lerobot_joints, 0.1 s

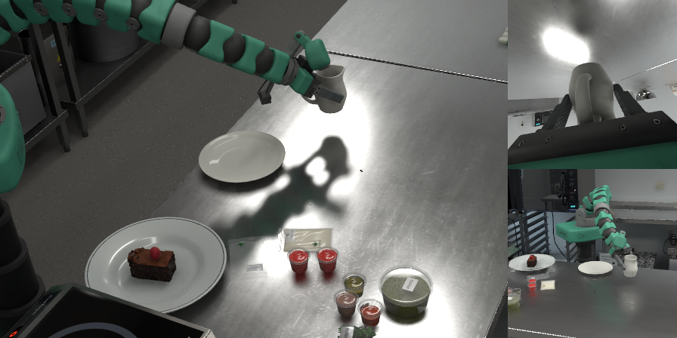R joints -19 22 29 10 35 10 -75, 857 -205 97, 79 6 -61, -9 100 -1, 75. Torso joints 400. Camera 286 -1801 1140, 18 78 -60, 95 -29 -9
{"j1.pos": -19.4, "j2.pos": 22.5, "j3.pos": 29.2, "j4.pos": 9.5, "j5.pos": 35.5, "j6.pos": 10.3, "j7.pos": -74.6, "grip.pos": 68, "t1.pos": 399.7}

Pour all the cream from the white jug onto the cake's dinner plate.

{"j1.pos": -16.2, "j2.pos": 18.9, "j3.pos": 31.3, "j4.pos": 12.3, "j5.pos": 25.7, "j6.pos": 9.1, "j7.pos": -76.8, "grip.pos": 59, "t1.pos": 399.7}
